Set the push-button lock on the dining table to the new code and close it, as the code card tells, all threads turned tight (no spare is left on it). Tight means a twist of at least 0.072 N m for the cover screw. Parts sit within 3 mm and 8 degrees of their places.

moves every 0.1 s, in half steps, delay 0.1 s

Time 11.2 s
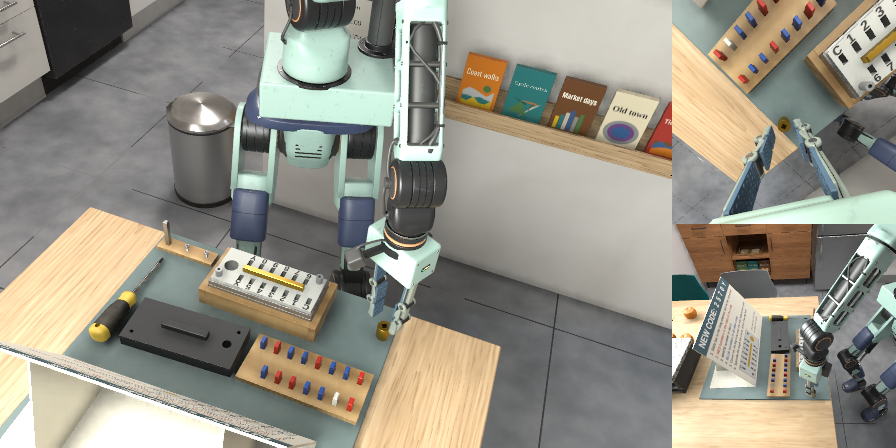C543 R542698412501600501433500574034e531561468

hold
hold
R500508500498498500500
R498516500497498503500
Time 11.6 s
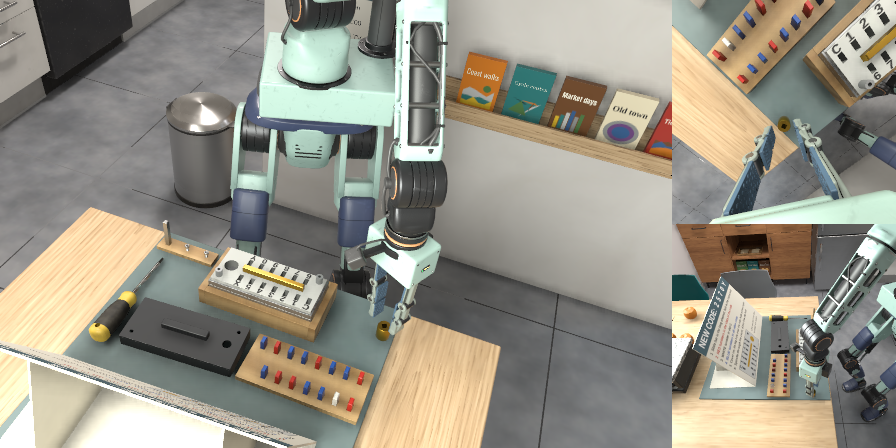C543 R542699412501600500432501573034e532562468

R500520502
R500520500
R500518500
R500512500
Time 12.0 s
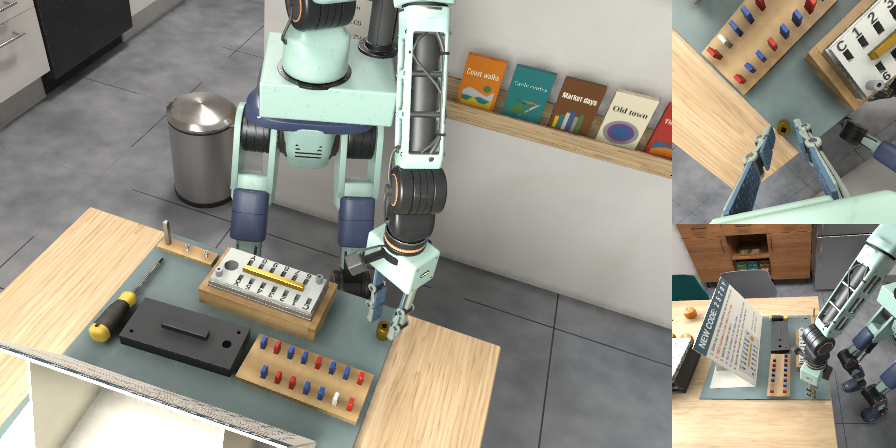C543 R542703412500600499432500573034e533564467

R502506500
R500502500
hold
hold
hold
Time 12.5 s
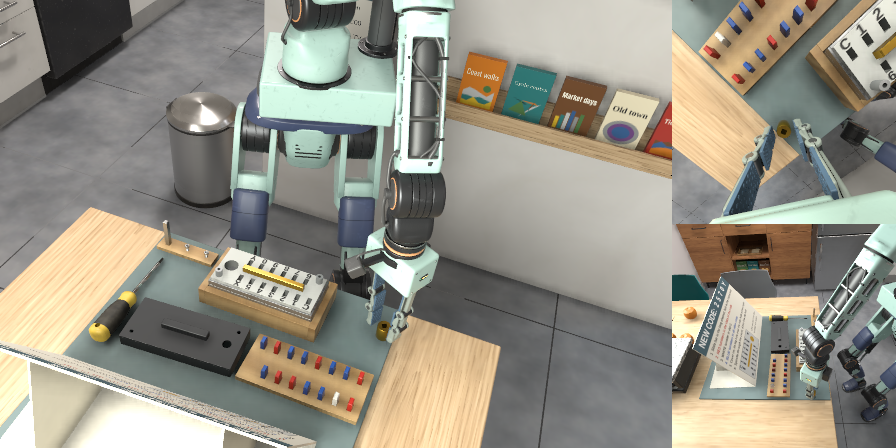C543 R542704412500600499432500573034e533564466

R500500500500500500485
hold
hold
hold
R500500500500500500493
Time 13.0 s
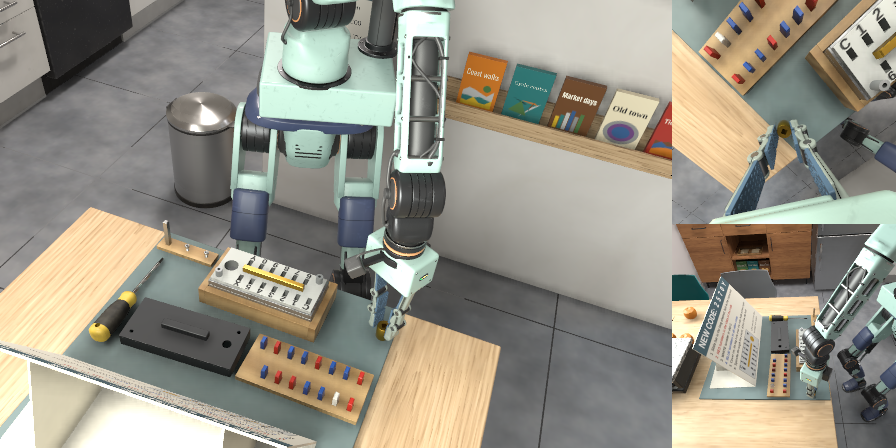C543 R542704412500600499432500573023e533564466

hold
R500496500
R500478500
R496452501500502500500
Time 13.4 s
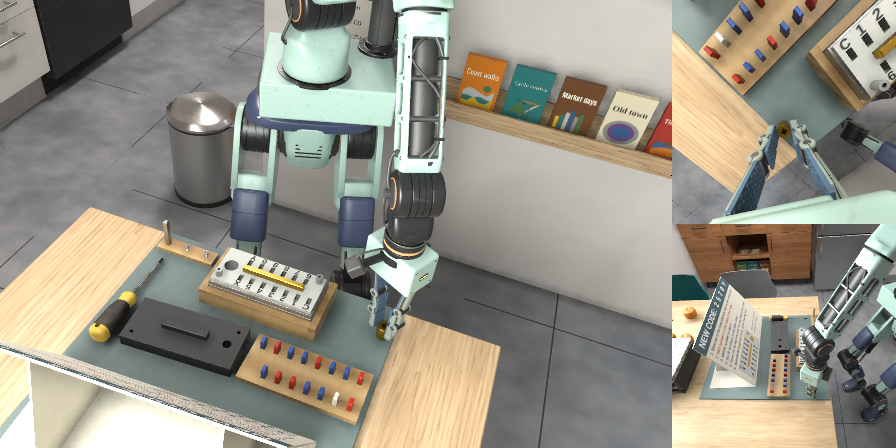C543 R542703412500600499432500573023e533563467

R473426508500510500500
R444414517502516500500
R414430527502520500500
R391456535502522500500
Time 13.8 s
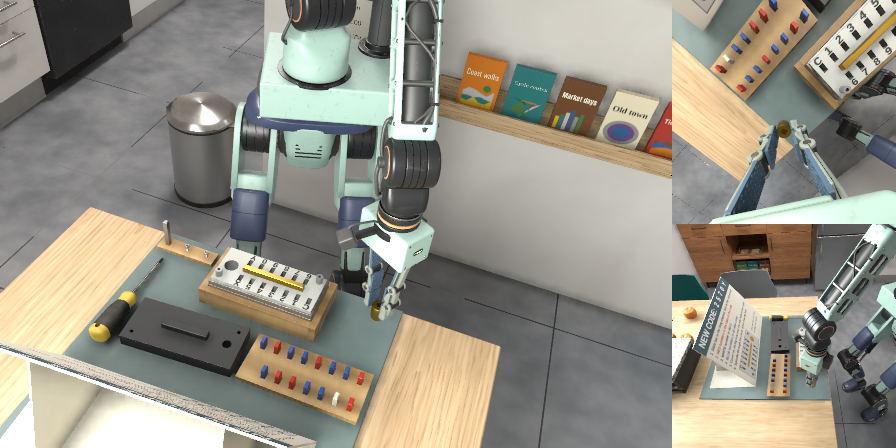C543 R534687414500600499438501579023e526552476

R381482537502520500500
R377494538502520500500
R379500537500520502500
R379500537500520502500
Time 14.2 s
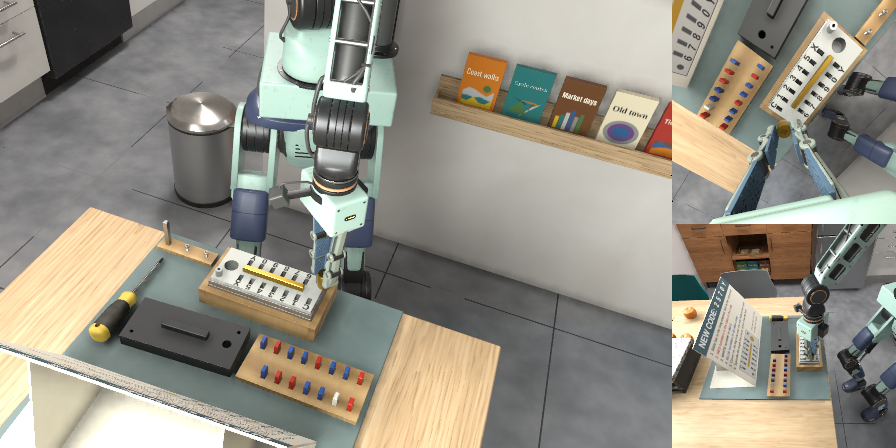C543 R508684423501600500451501587023e514546480

R379500537500520502500
R383502536502520500500
R403508532502518500500
R421514524500514502500
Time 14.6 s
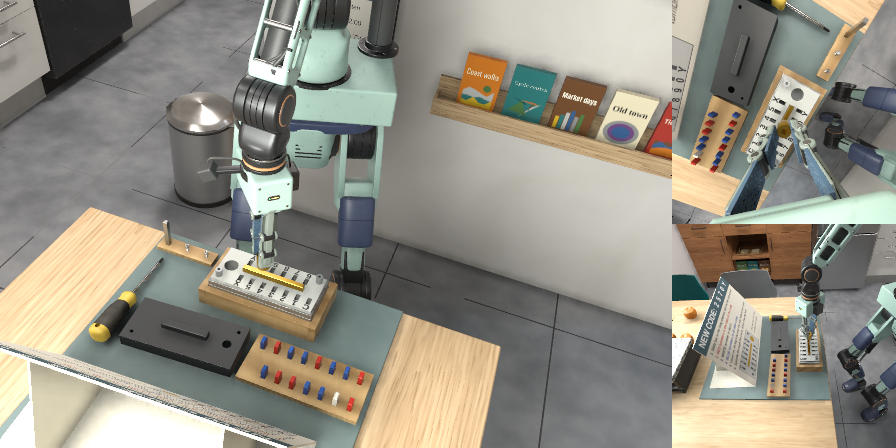C543 R483684431501600500465500594023e503545481

R454522514500508502500
R481522506500504502500
R496514501500502502500
hold
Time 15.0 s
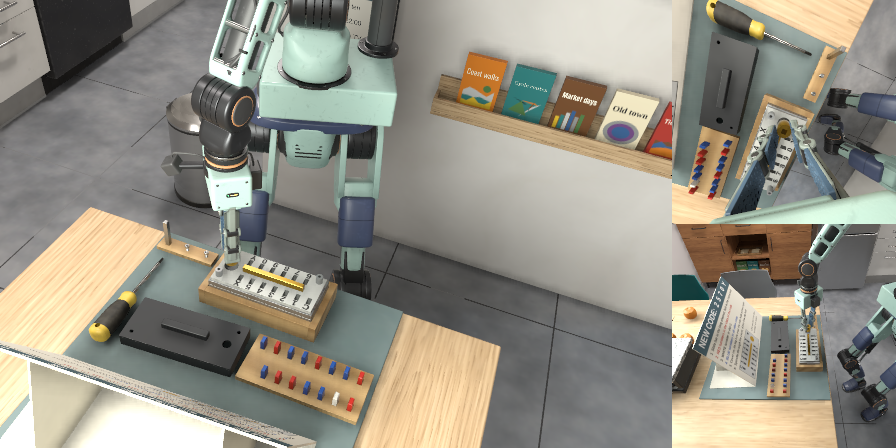C543 R474688433500600500470500595023e500547478

hold
hold
R502506500
R502514502
R500524502
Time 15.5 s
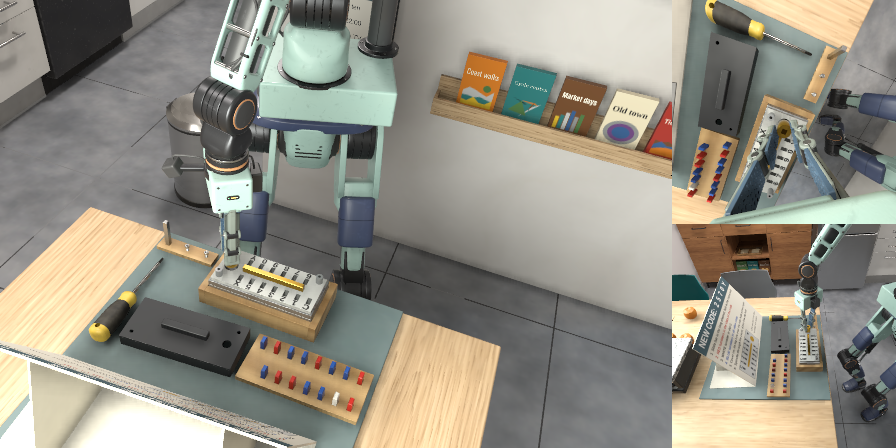C543 R474690433500600500470500595023e500548477

R500526500
R500518500
hold
hold
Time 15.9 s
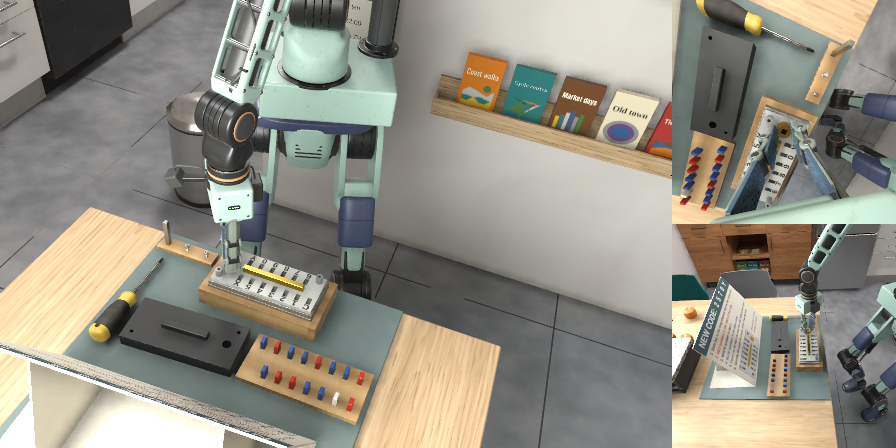C543 R474694434500600500470500595023e499550474

hold
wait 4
R498502500500500500510
R498502500500500500505
hold
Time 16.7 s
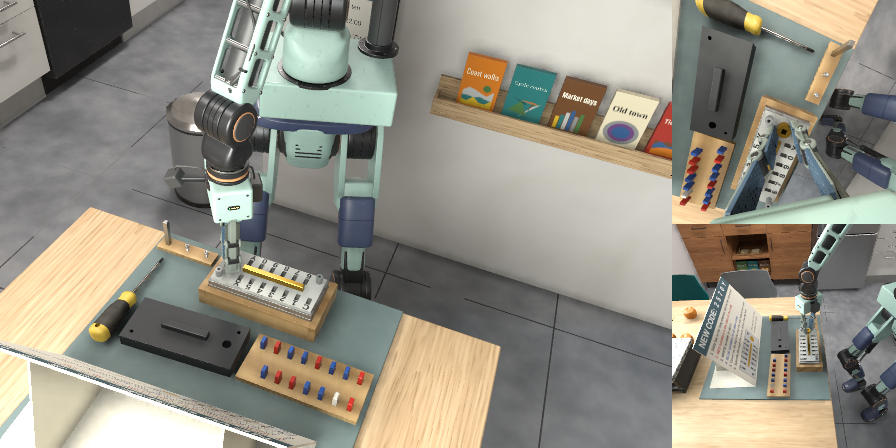C543 R474694434500600500470500596028e498550474

hold
hold
hold
R502490500
R502472500500498500500
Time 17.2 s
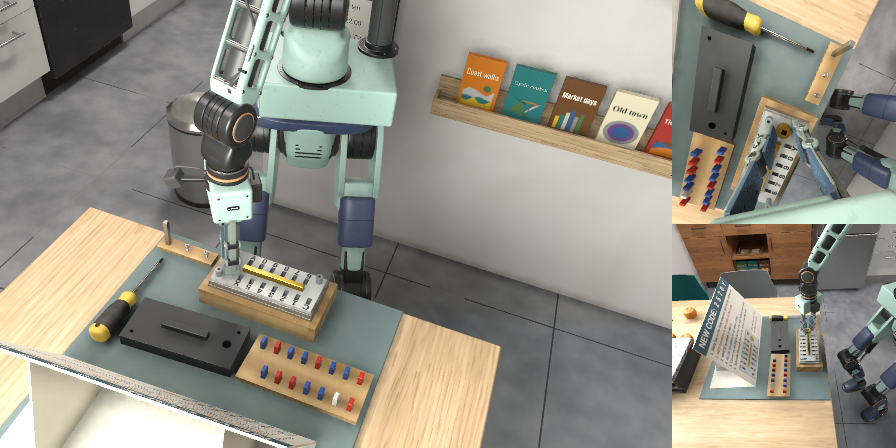C543 R474693434500600500470500595028e499549475

R514468480500484500500
R534480449500464500500
R552492423500446500485
R563496406500436500500
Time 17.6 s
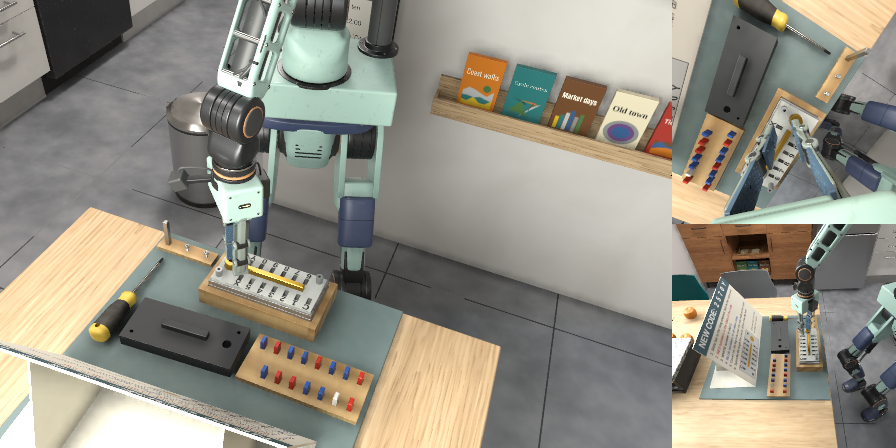C543 R481689424500600500448500586027e502549475

R566504403500434500500
R566514403500434500500
R557528418500438500500
R542540439500448498500
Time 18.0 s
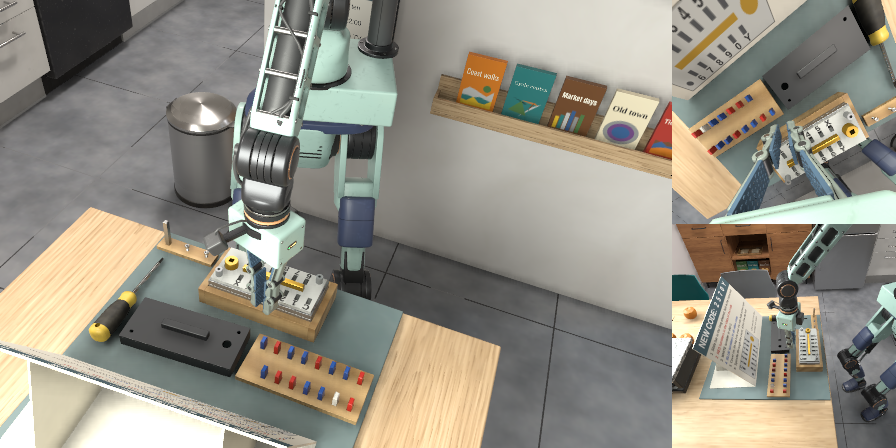C543 R495691404499600501414499551013e505559465

R523542466498464498500
R509534484498478498500
R503522495498488500500
hold
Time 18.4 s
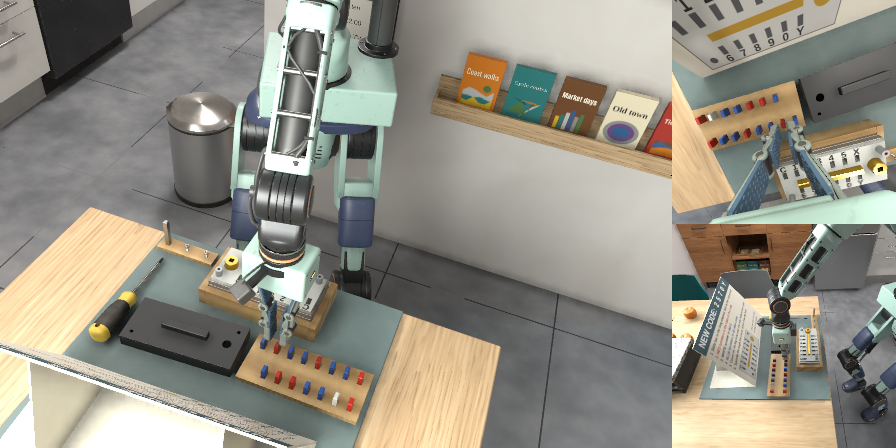C543 R498699399500600501406500533013e504565459

R500502502
hold
hold
R500508500500500498500
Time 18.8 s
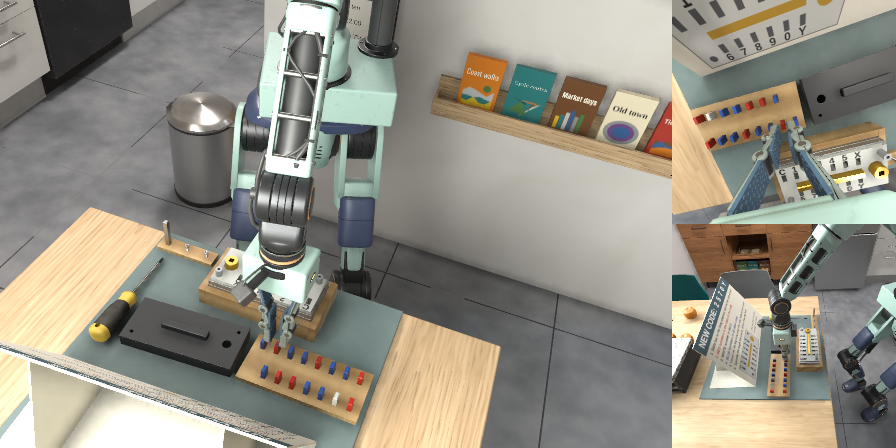C543 R498699399500600500406500533013e504565459

R500514500499500496500
R500520500
R500522500
R500518498
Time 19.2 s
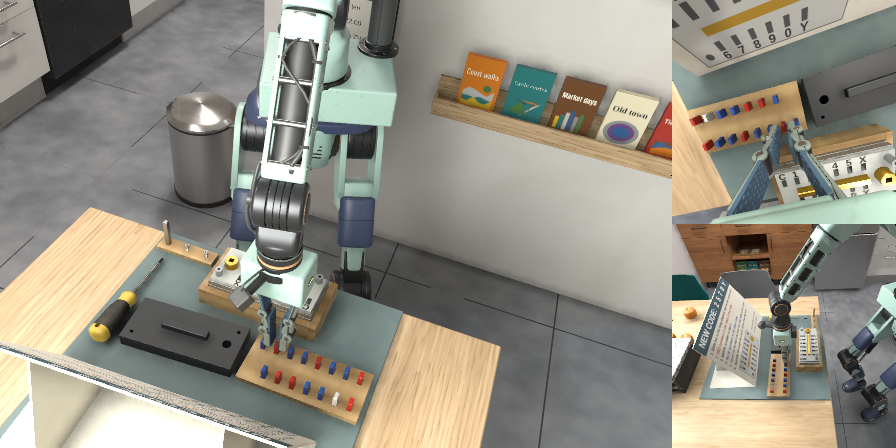C543 R498703399501600500406501533013e503567458

R500512498
hold
hold
hold
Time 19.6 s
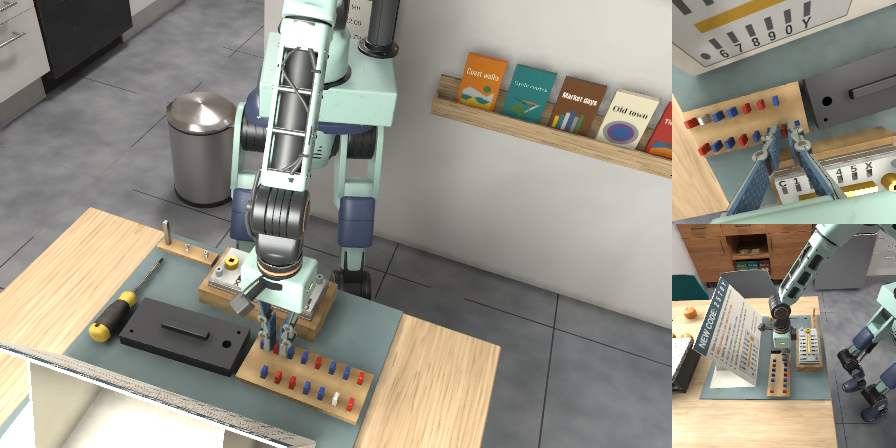C543 R498704399501600500406501533013e502568457

R498500500500500500493
hold
hold
hold
hold
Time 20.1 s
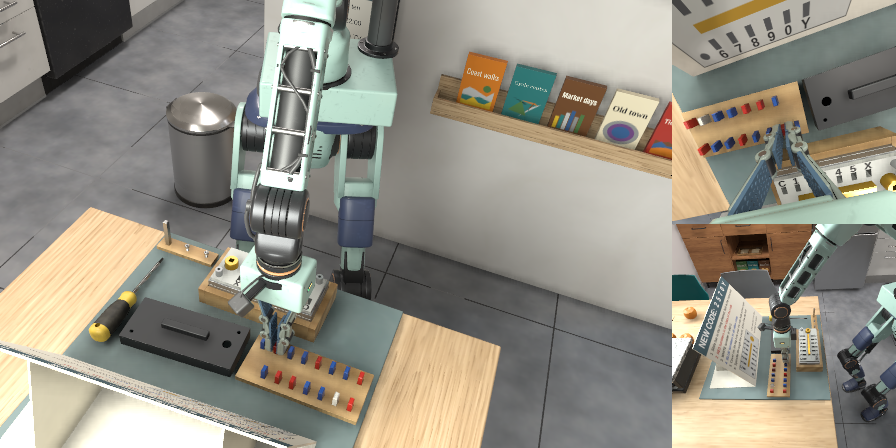C543 R498704399501600500406501533006e502568457

R500500500500500500497
R500492500
R500476500
R502454508
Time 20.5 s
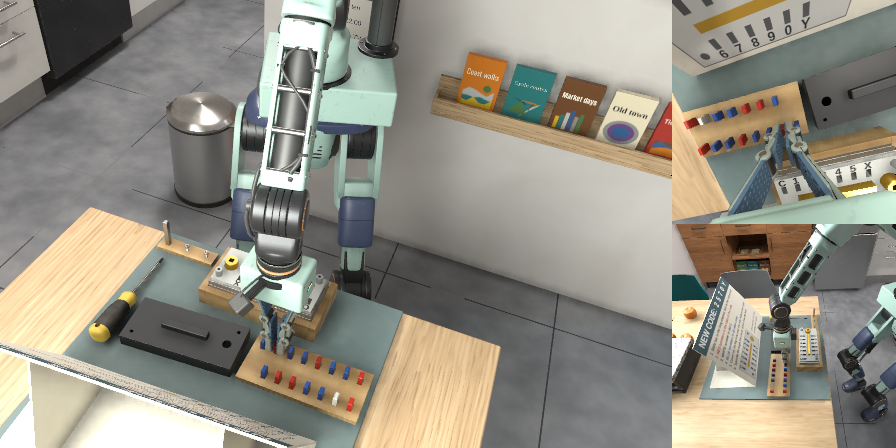C543 R498702399501600500406501533005e502567458

R502432520
R503430542500500502500
R503450569
R505478577
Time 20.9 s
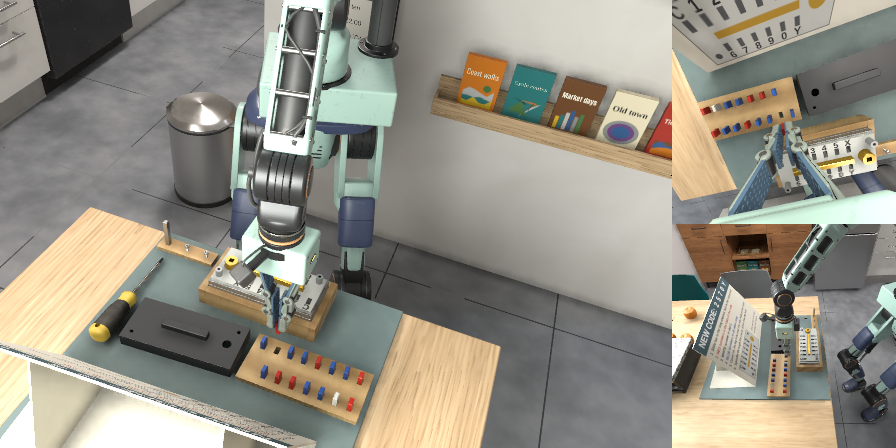C543 R498690406501600499406501533005e504555468

R505494569
R505502548
R503504530
R502506516
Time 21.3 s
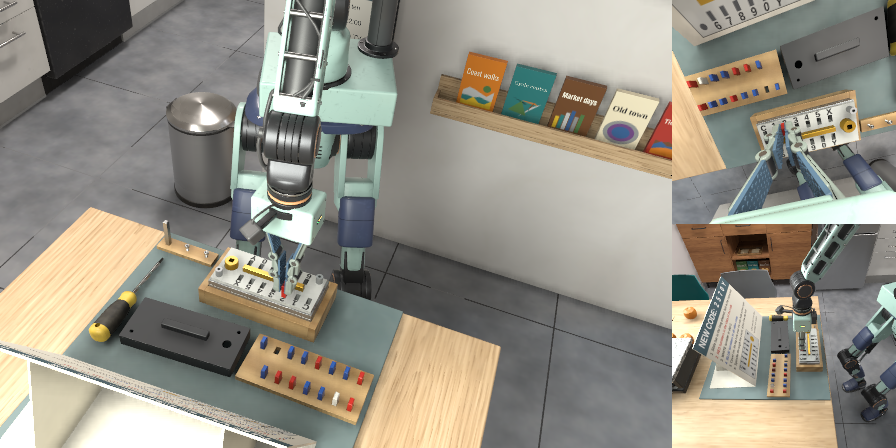C543 R499689419500600499406501533005e504550474

hold
hold
hold
R500506500
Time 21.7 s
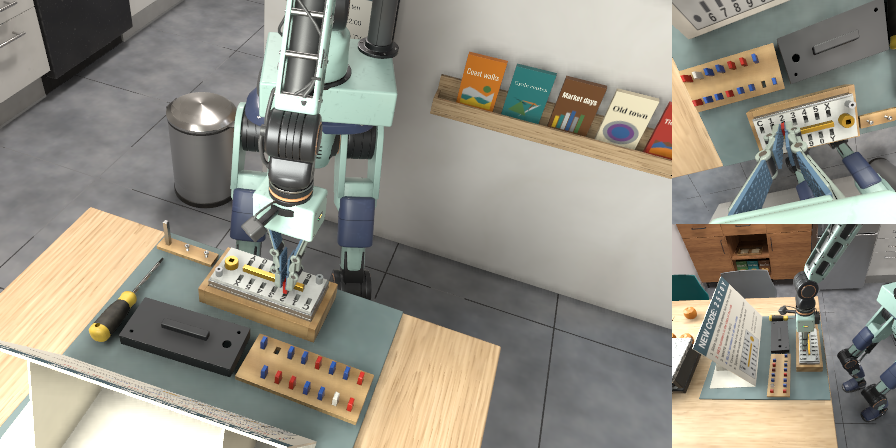C543 R499689420500600500406501533005e504550474

R500514500
R500522500
R500528500
R500520500
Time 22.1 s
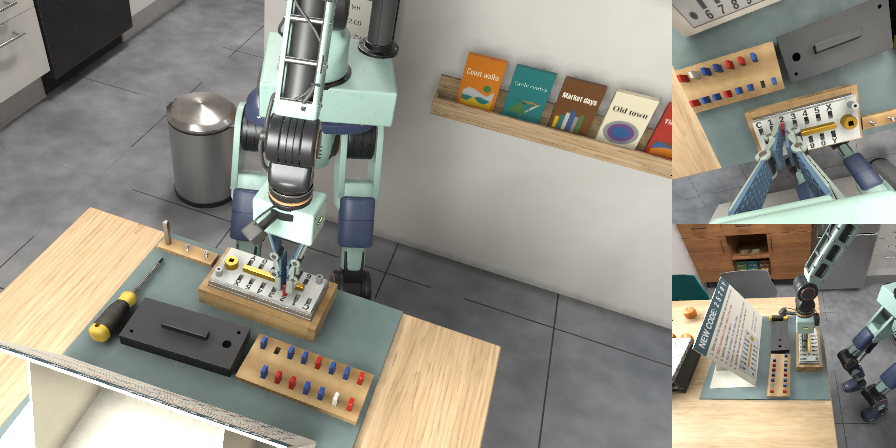C543 R499693420500600500406500533005e504552471

hold
hold
R500500500500500500504
hold
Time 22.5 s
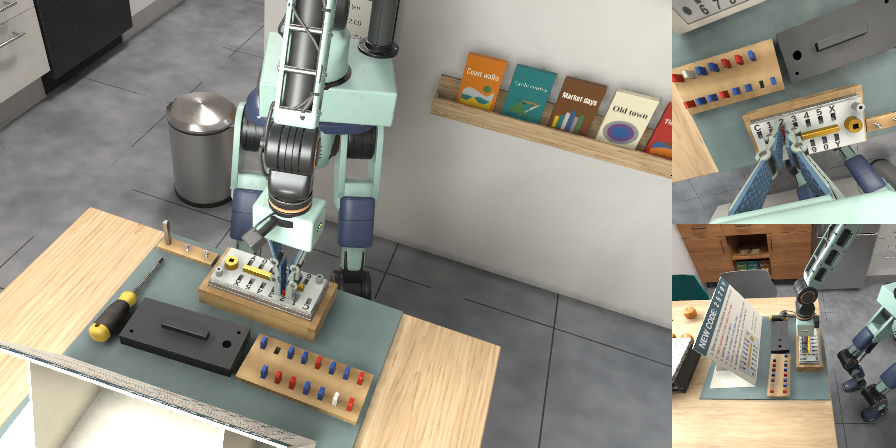C543 R499694420500600500406500533006e504553471

hold
hold
R500498500
R500484500
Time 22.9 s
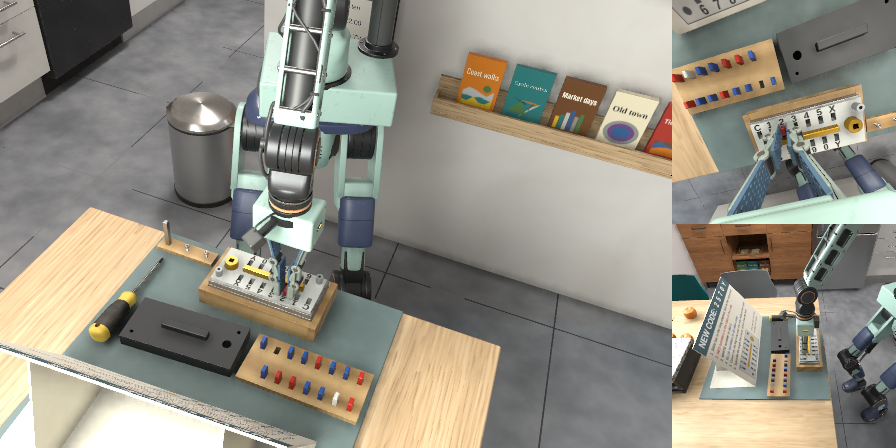C543 R499694420500600500406500533010e504552471

R503470495
R516470472
R532482444500500500503
R548498420
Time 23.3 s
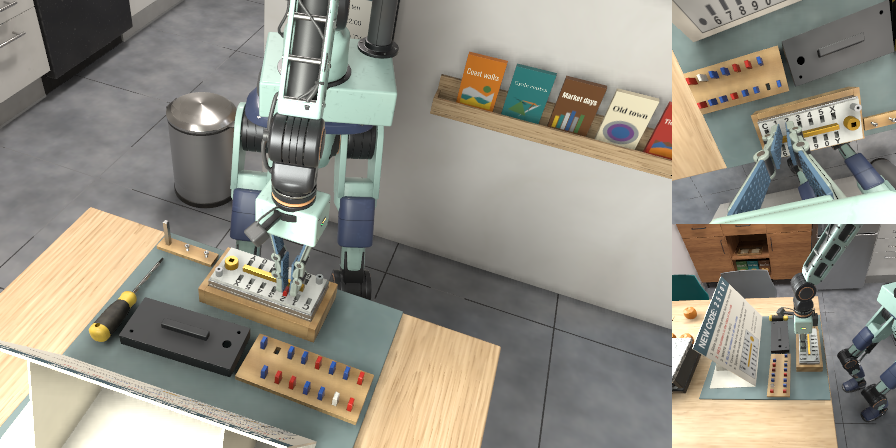C543 R503689414501600500406501533010e506552471

R554510410
R550528413
R543544427
R528556453
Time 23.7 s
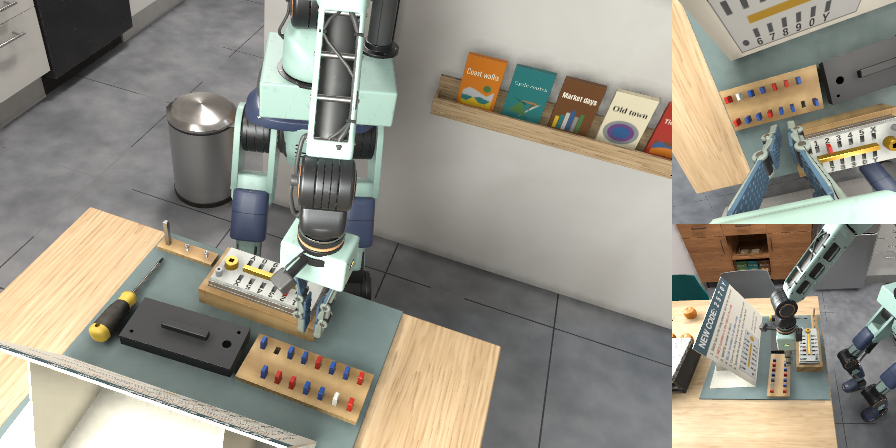C543 R514696395500600501406500533013e512565460

R514558479
R503544495
R500526500
R500512500
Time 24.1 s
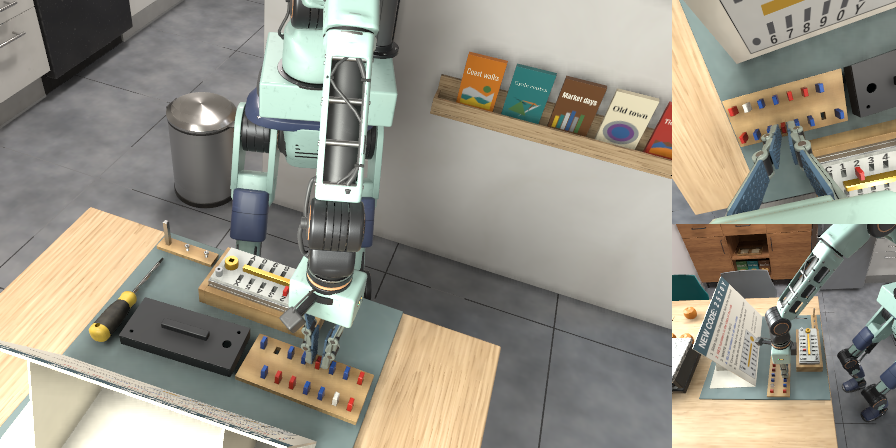C543 R515704393501600500406500533013e513572456

hold
hold
hold
R498500500500500500494
hold
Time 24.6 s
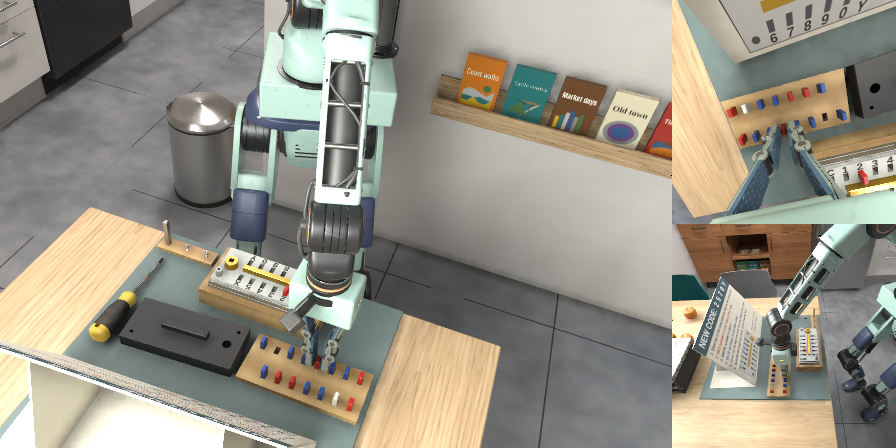C543 R515704393501600500406501533013e513572455

hold
hold
R500488500500500500497
R500468500
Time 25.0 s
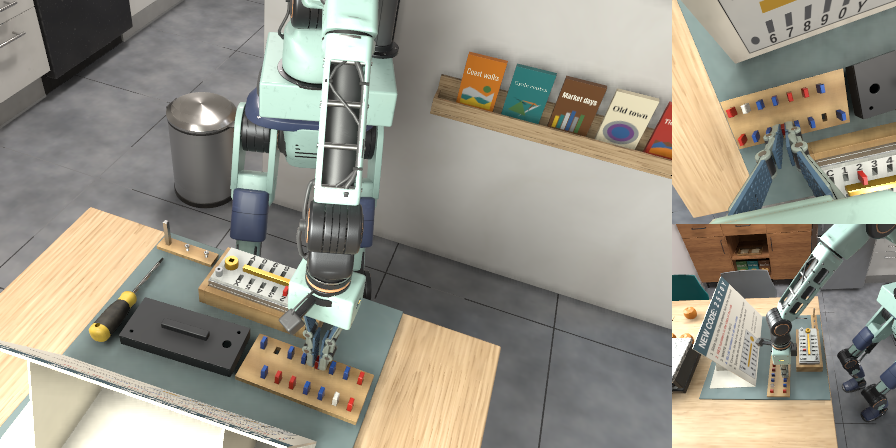C543 R515703393501600500406501533006e512571456

R490444510
R472428531
R448434553
R428458573
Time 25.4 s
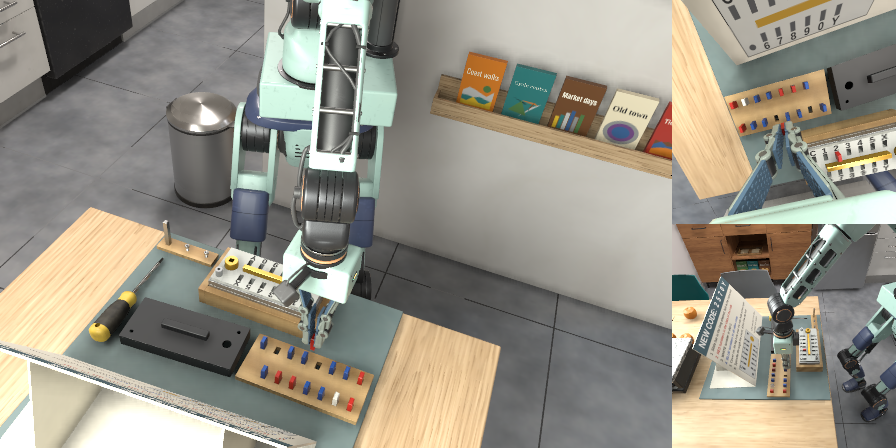C543 R509690399501600499406501533005e509560464

R419484586
R415496587
R421498579
R435500568
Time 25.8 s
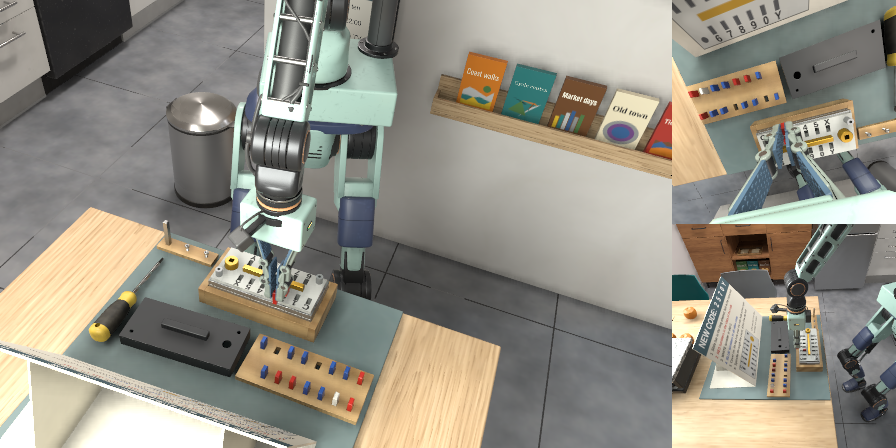C543 R491688417501600499406501533005e500550474

R454504549500500502500
R472506531
R485506516
R495502503502500502500
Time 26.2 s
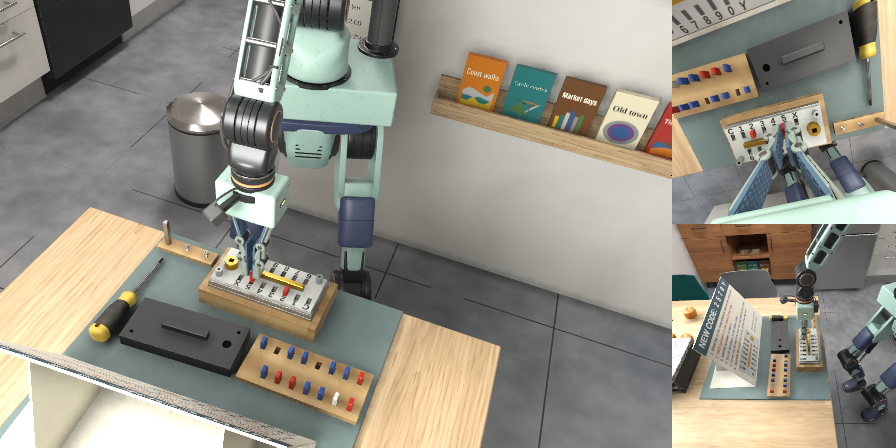C543 R484689425500600499406501533005e496548477

hold
R502500500
hold
R498504500
